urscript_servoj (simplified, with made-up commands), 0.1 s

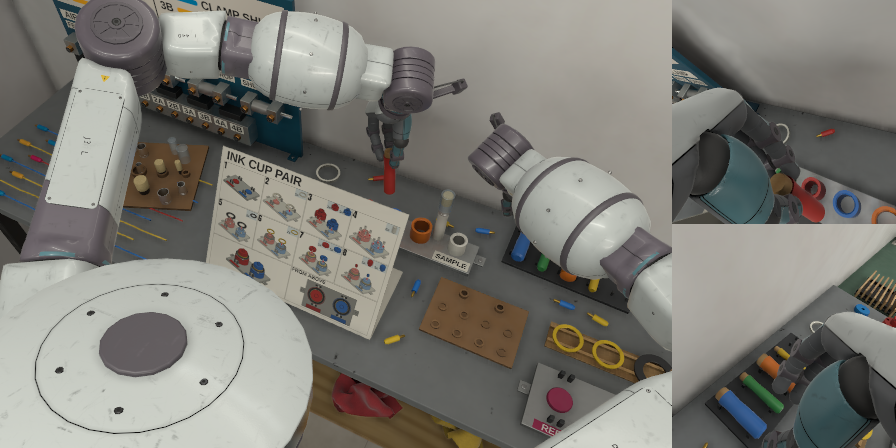R joints 125 34 -105 96 -117 90 -48, 834 -151 192, 19 16 -97, 44 -90 -6, 40, tips 21 27 153, 34 88 154, 9 88 155. L joints 137 33 -112 97 85 -91 118, 769 133 249, -12 -17 -98, -53 -82 21, 15, tips 22 -39 153, 34 -74 155, 9 -74 154. Torso joints 465. Base. Camera 40 -209 1059, 51 33 -80, 55 -84 1
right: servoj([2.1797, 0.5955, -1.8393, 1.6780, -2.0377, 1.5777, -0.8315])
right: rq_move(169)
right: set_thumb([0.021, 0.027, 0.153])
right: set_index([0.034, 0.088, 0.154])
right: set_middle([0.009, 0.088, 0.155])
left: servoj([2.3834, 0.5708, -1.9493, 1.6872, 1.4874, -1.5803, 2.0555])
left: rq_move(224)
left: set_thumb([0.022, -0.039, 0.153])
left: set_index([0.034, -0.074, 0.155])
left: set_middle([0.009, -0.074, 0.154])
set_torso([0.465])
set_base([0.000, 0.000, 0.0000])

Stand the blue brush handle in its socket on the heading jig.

right: servoj([2.1449, 0.4899, -1.8559, 1.4859, -1.9806, 1.6660, -0.8236])
right: set_thumb([0.021, 0.028, 0.153])
right: set_index([0.034, 0.089, 0.154])
left: servoj([2.4013, 0.5872, -2.0044, 1.7543, 1.3613, -1.5988, 2.0943])
left: rq_move(254)
left: set_thumb([0.024, -0.058, 0.147])
left: set_index([0.032, -0.064, 0.151])
left: set_middle([0.009, -0.067, 0.151])
set_base([0.000, 0.000, -0.0001])
